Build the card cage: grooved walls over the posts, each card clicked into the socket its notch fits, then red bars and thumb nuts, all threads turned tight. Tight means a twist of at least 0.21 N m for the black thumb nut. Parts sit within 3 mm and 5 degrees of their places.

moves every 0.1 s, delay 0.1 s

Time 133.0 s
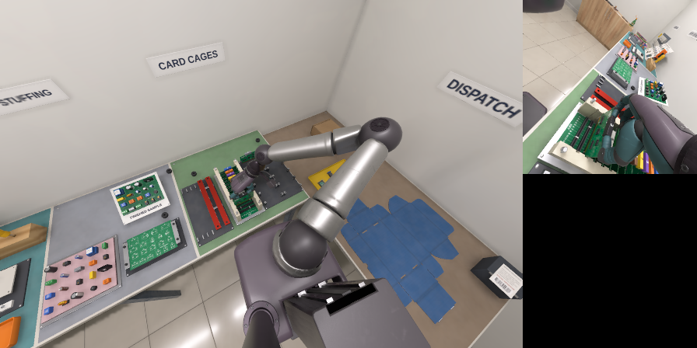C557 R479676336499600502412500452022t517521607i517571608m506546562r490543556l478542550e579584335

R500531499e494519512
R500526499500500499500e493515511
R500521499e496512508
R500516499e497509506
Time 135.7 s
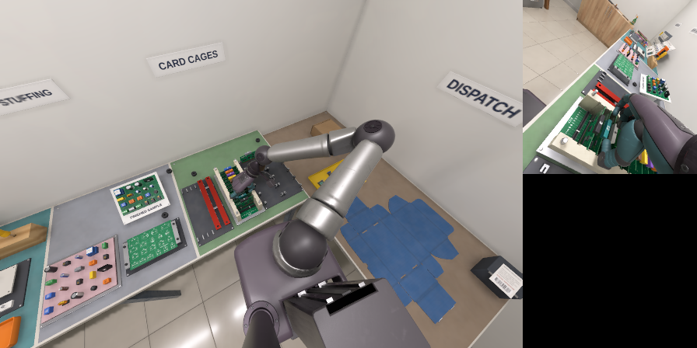C557 R480680341499600501412500452030t516516607i516578607m506543573r490541563l479539558e578588337

R502496566m500500501r500500502
R502498569r500500501l500500501e489524516
R502498569
R502498568500501500500
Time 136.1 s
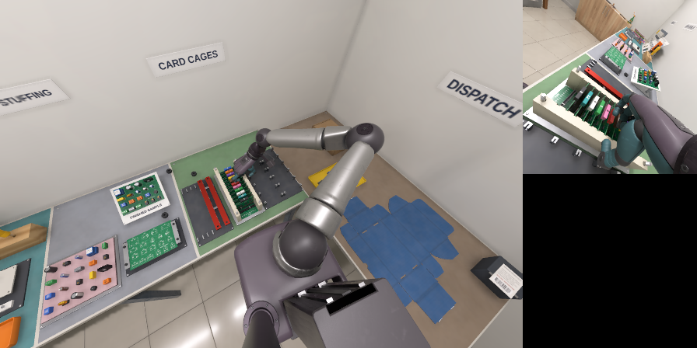C557 R480679366499600500412499452030t516516607i516578607m506543574r490540566l479539560e575596342

R502498568
R501499568
R501499568500500501500
R501501568e463523522
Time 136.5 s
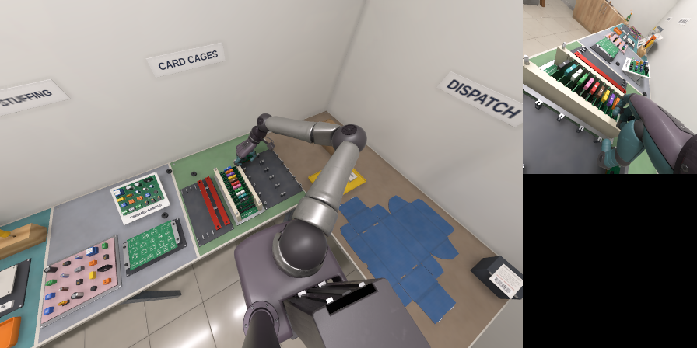C557 R480678388499600500412499452030t516516607i516578607m506543574r490540566l479539560e566602348

R502504564e461526521
R502513548500500500500
R502520530
R501518514
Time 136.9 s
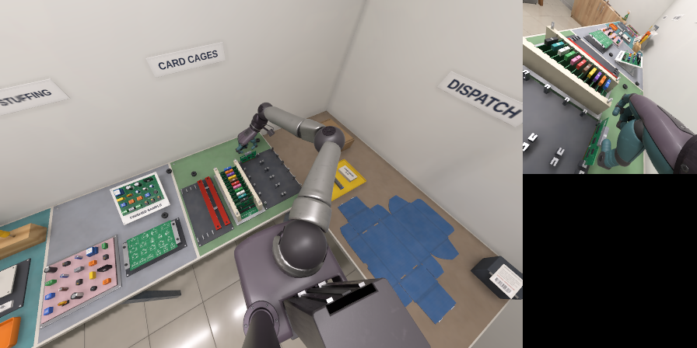C557 R481681405498600499412498452030t516516607i516578607m506543574r490540566l479539560e557608353

hold
hold
hold
hold
hold
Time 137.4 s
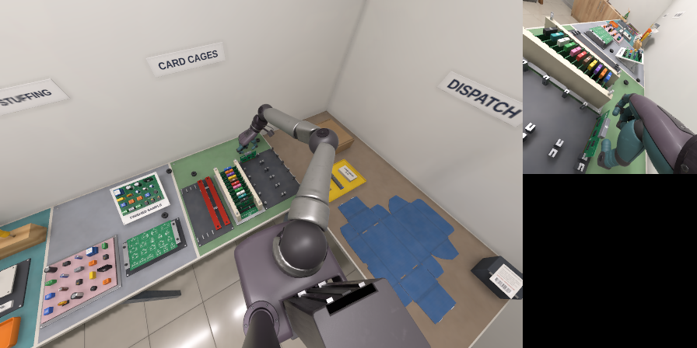C557 R481684407498600499412498452030t516516607i516578607m506543574r490540566l479539560e554612355

hold
R500505499
R500510498
R500514498
R500513498t501503499i501495500
R500509499t501504499
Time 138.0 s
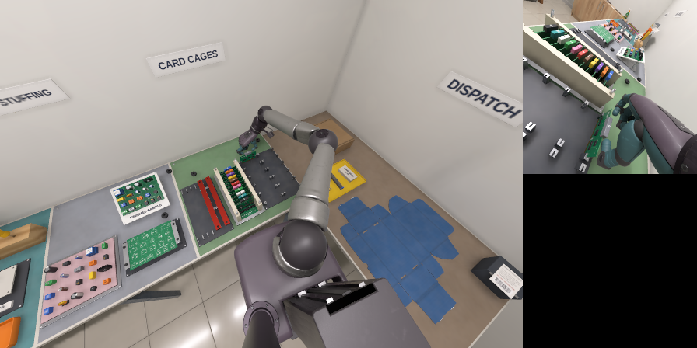C557 R481687407498600499412498452030t516516607i516578607m506543574r490540566l479539560e554613355

Rt501506499i501495500
Ri500496500
Ri499500500
Rt500499500i500499500
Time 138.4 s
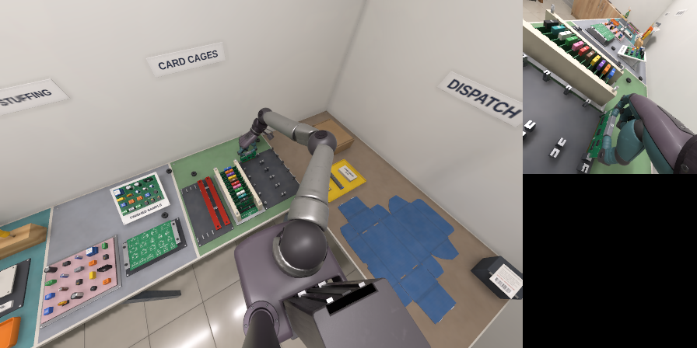C557 R481689407498600499412498452022t516521606i517573608m506543574r490540566l479539560e553614355

Rt500502500i501496499m500500498r500500498l500500498
Rt500505499i501493498m500500497r500500497l501500497
R500498499i501493498m500500497
R500486499t500507499i501492498m500500497r500500497l501501497
R500470499m500500497r500500497
R500451499m500500497l500500498
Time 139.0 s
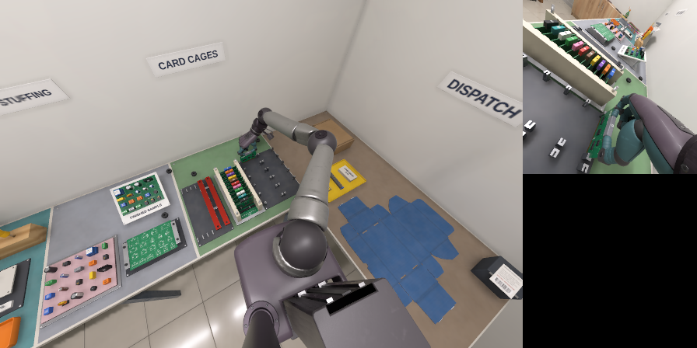C557 R481689407498600499412498452022t516521606i517571607m506543571r490540563l479539557e553613355

R500439496t501508498m500500497r500500497l500500498e506470496
R500438482
R501445465m500500497r500501497l500501498
R501463444
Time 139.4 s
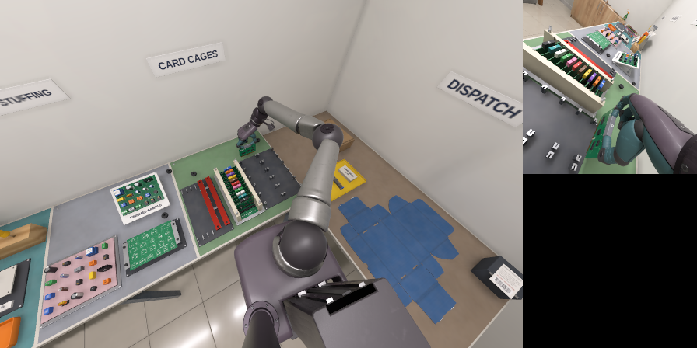C557 R481669404498600500412498452021t516521607i517571608m506543567r490540559l479540554e559601352

R501480429
R502493419m500501498r499501499l500501498e541476471
R502499416e538479470
R502500415e534480470
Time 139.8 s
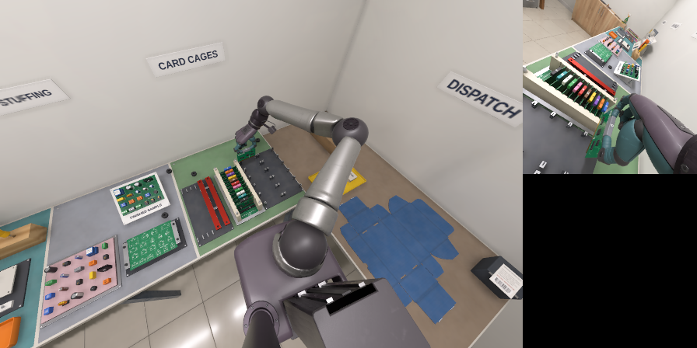C557 R481662386498600500412499452022t517521607i517571608m507544564r490541557l479541552e569593345

R501500414m500501499r500501499e529479470
R501500414e524479471
R501500415e520479472
R501500420e516480474
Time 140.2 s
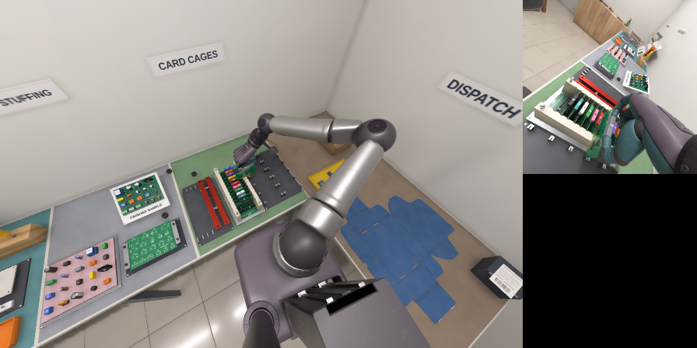C557 R481662359498600500412499452022t517521607i517571608m506545563r490542556l478542551e579586335

R501502429
R501508447
R501515466
R501521483
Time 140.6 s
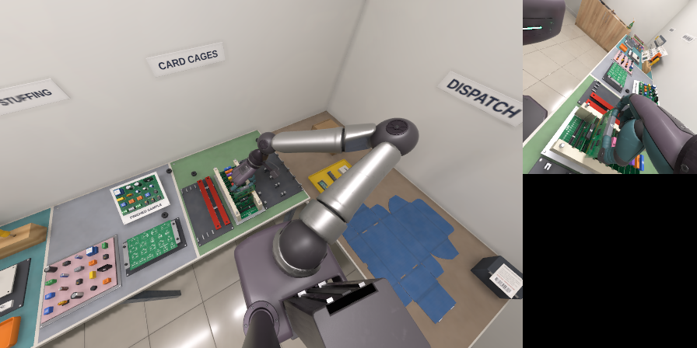C557 R482663336498600500412498452022t517521607i517571608m506545563r490542556l478542551e583579328

R501522493
R500517497
hold
hold
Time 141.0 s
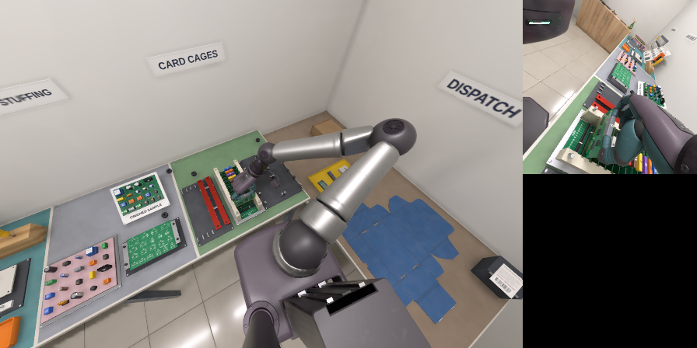C557 R482670331498600499412498452022t517521607i517571608m506545563r490542556l478542551e582581330

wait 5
R501500499
hold
hold
R500503500499500498500
R499505500498500496500
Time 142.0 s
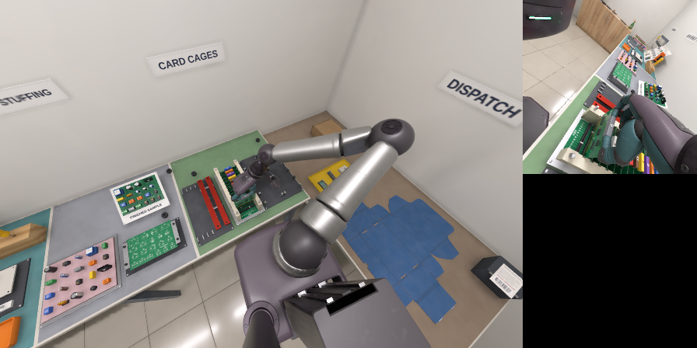C557 R482671331498600499412498452022t517521607i517571608m506545563r490542556l478542551e582581330

R499508500
R499508500498499498500
R500509499
R500509499
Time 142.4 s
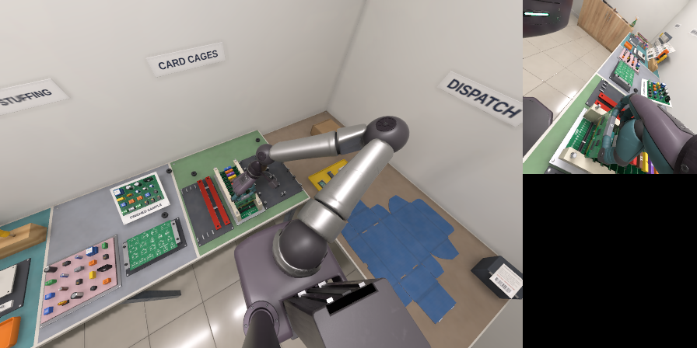C557 R482673332502600497412500452022t517521607i517571608m506545563r490542556l478542551e580582333

hold
R500503499
hold
hold
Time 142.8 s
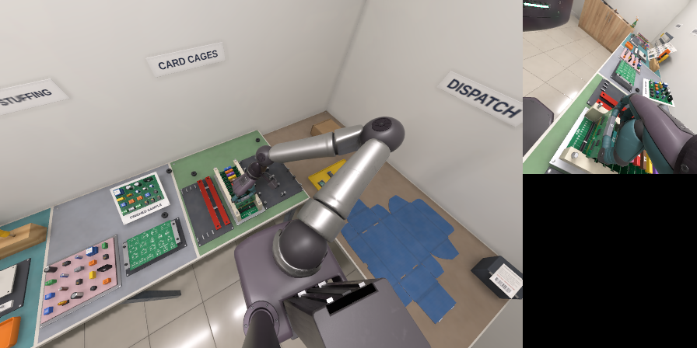C557 R482675332502600496413500451022t517521607i517571608m506545563r490542556l478542551e579583333

hold
R500511499
R500523498501501500500
R500531498
R501531499
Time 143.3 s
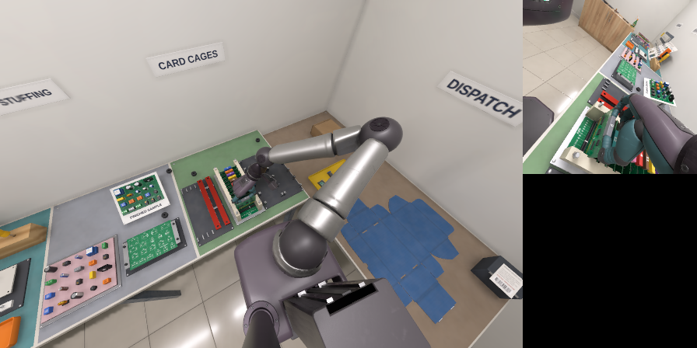C557 R482678332502600497413500452022t517521607i517571608m506545563r490542556l478542551e579584335

R501526499
R500521499
R500516499
R500513499
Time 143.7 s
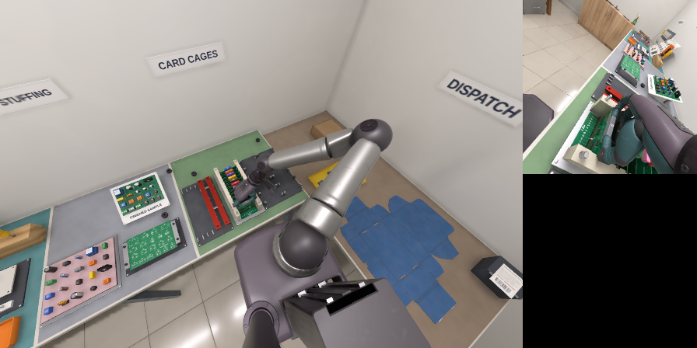C557 R482687331502600497412500452022t517521606i517571607m506545563r490542556l478542551e577588338

R500504499
R500498498e502502499
R500497498
hold
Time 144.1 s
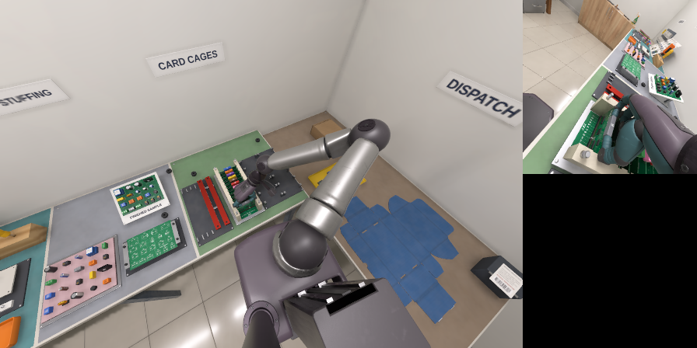C557 R482688332502600497412500452022t517521606i517572607m506545563r490542556l478542551e576589339

hold
R500498499
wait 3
R500500499t500506498i501494498r500501500
R500501499t500502499i500498499
Rt500499500i500501500r500499500
Rt499497500i500503500r500499500
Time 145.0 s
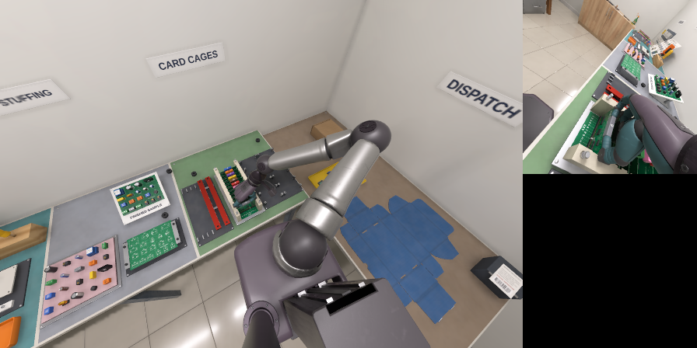C557 R482688331502600497412500452023t517521607i517572608m506545563r490543556l478542551e577589338

R500498499t499495501i500505500
R500495499t499494501i499506500m500499505r500499504l500499504
R500488499i499505500m500498507l500499503
R500482499t500499499i499502500m500498507r500499507l501498505
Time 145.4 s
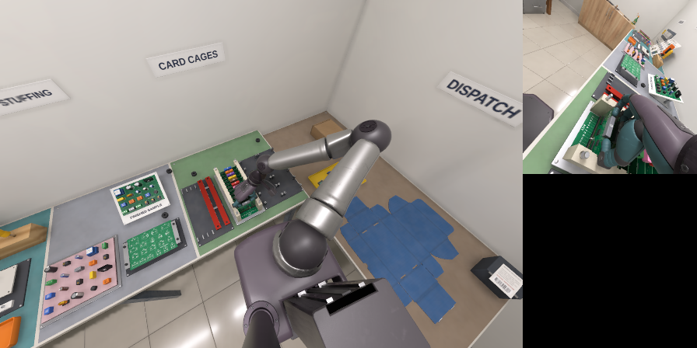C557 R482687331502600497412500452032t516514608i516578607m506544567r490541559l478541553e577588338

R501478499t500501499m500500506l500500503
R501478499i500499500m500500505r500500504l500500503
R500484499t500501500r500500502l500500503
Rr500500502l500500502
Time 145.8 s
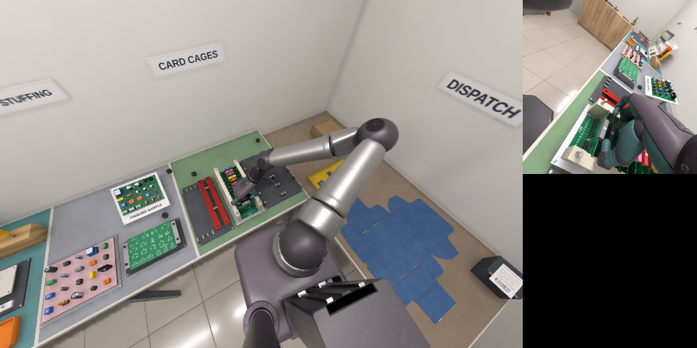C557 R482681332502600497412500452030t516516607i516578607m506543573r490540564l478540557e578585336

hold
Rl501499501
Rl501499501
hold
Rt500500501i500501502m500500501
Rt501496508i500507510m499501512
Rt502487515i502517516m498511532
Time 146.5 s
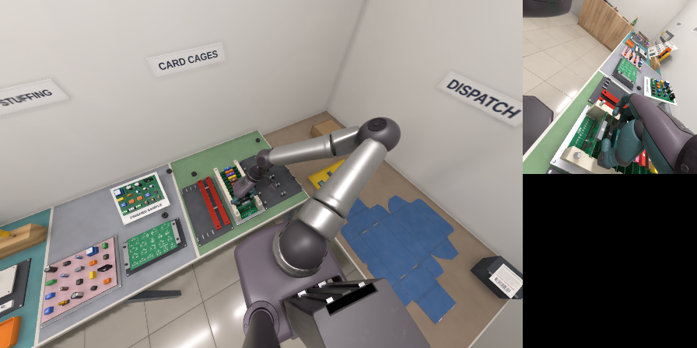C557 R482679332502600497412500452030t516516608i516579609m506543575r490540566l479539559e579584335

Rt499477514i505523513m499539546
Rt498478508i507518506m501559537
Rt499486502i506506502m502544518
Rt500495500i503503500m501526502
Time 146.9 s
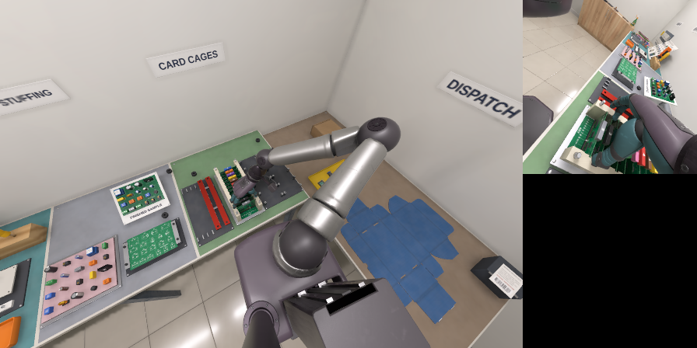C557 R482680332502600497412500452095t515490624i522605625m506596626r490540566l479539559e579584335

Rt500497499m500511499
hold
R493498500t499512501i500488501m500488500
R481496501t500516501m500488500
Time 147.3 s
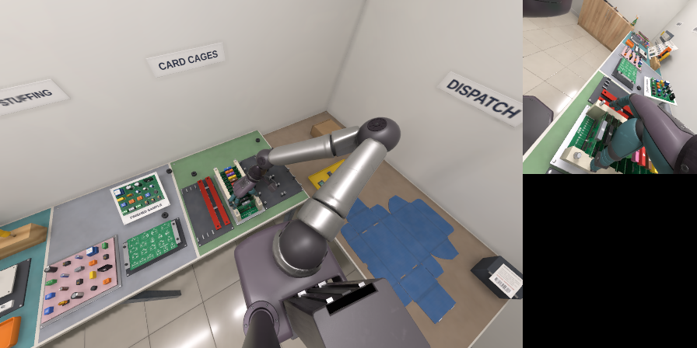C557 R482680332502600497412500452096t515488623i523604625m506606625r490540566l479539559e579584335

R463493503t500515501i501489500m500489500
R445491505501500500500t500512500i501491499m500488500
R432489506502500501500t500513500i500490500m500488500
R425488506t500513500i500489500m500488500e434496531
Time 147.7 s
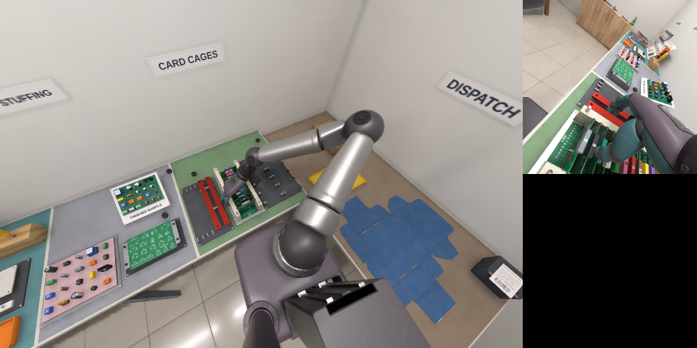C557 R469677333502600498412500452065t515508625i524588625m506587626r490540566l479539559e570583341

R424489506t500511500i500488500m500488500e433499527
R425492506502500501500t500509500i500489500m500488500e433503523
R436502505t500500499i500499500m500498500e440508519
R452517503t500506499i500497499m500497499r500500499l500500499e451516516
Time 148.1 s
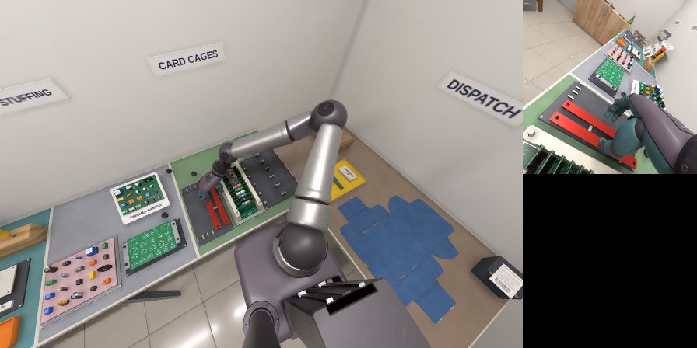C557 R445674336501600499412501452037t515521625i524574626m506572626r490540566l479539559e548582350

R471532502t500503500i500496500m500497500r499500500l500500501e465521513
R487541501t500503501r500500501l500500501
R496542500t500500501i500499500m500499500r500500501l500500501
R500539499t500507499i500497499m500496499r500500499l500500498
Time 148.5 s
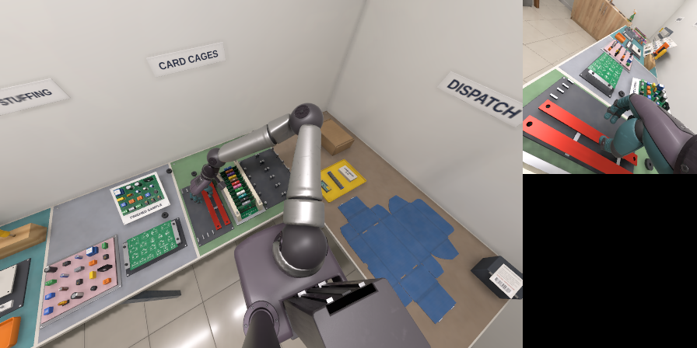C557 R435686336501600500412501452032t515524625i524570626m506570625r490540566l479539560e533590356

R501529499t500501500i500499500m500499500r500500499l500500499
R501517499
R501507499r500500501
hold
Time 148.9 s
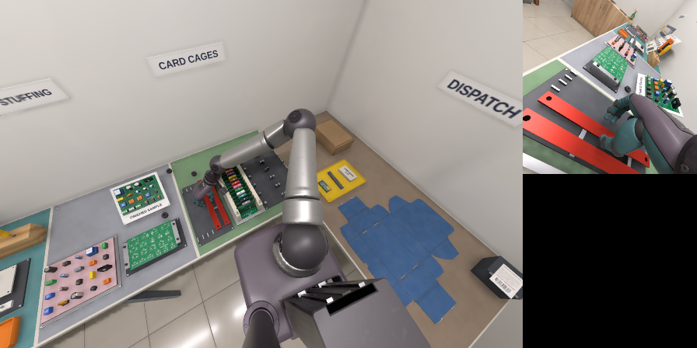C557 R435693336501600500412501452029t515525625i524569625m506569625r490540566l478539559e531594357

hold
R501499499500500501500
hold
hold
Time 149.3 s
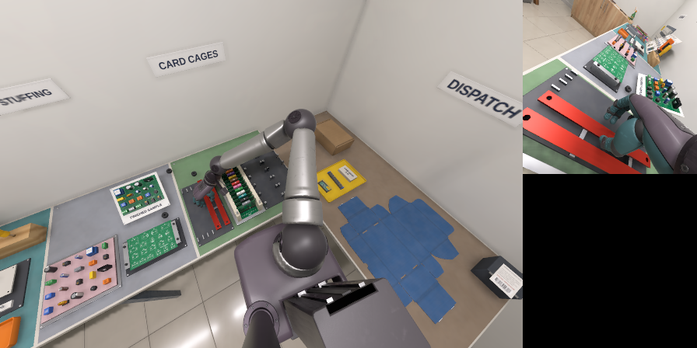C557 R435694336500600500412500452029t515525625i524569626m506569625r490540566l478539559e531594357

R501506499
R501514499
R501519499
R501518500
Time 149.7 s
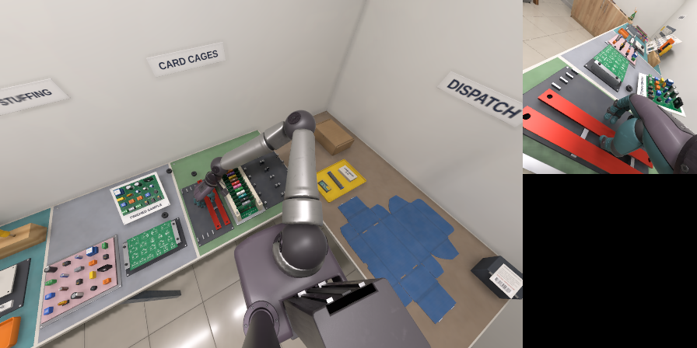C557 R435696336500600500412500452029t515525625i524569626m506569625r490540566l478539559e531595357

R501513500
hold
hold
Rt500506500i500495500m500495500
